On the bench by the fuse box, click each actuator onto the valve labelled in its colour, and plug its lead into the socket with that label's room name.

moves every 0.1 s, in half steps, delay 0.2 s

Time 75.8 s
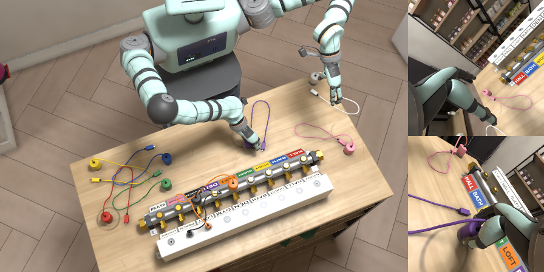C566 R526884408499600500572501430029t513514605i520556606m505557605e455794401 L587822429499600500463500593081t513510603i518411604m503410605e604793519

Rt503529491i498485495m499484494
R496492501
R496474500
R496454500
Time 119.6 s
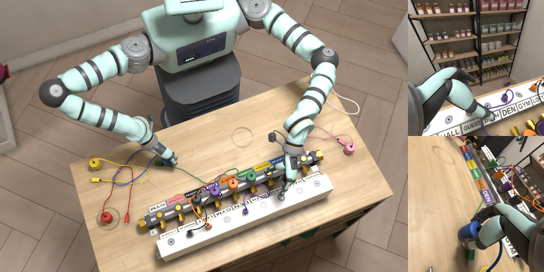C566 R449883394500600500583500444037t512511605i520559605m505561605e369800420 L540835354442577473457500590052t512505605i513417605m506463562e586816454

Rt500501500i500499500m500497500
Rt501512498i499496499m500496498
Rt502523494i499491497m500492496
Rt503530490i498487495m500488494
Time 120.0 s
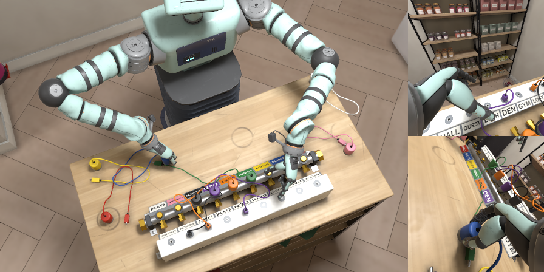C566 R449883394500600500583500444031t512513605i520556606m505557606e368800420 L540835354442577473457500590052t512505605i513417605m506463562e586816454

Rt502528491i498486495
Rt502528491i498484495m499485494
hold
R502494502 L503494506
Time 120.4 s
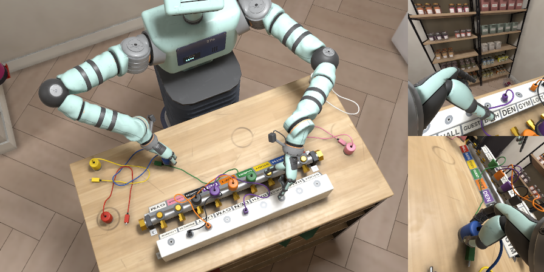C566 R449883394500600500583500444027t513517604i520555605m506558605e368800420 L540835354442577473457500590052t512505605i513417605m506463562e586816454

R500480502e497488506 L511482522502500496500
R496462501e490482519 L523468541505500493500
R490444501e480484534 L536460563506502487500
R484432500500504498500 L545462576508502481500
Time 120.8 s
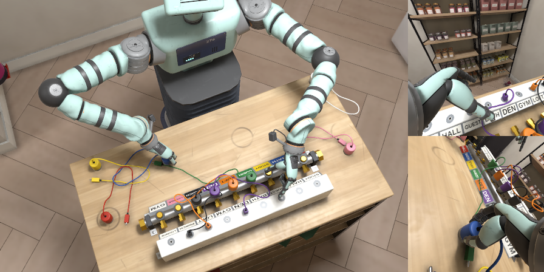C566 R449881394500600500583500444027t512516604i521554605m505557605e367798422 L542833356443578474457499590052t512505605i513417605m506463562e588813457

R480422499500510496500 L550466585511502477500
R474418497503516494500 L553474589511504475500
R467418494503522492500 L555480592513504475500
R463420491503526490500 L555486592513504473500
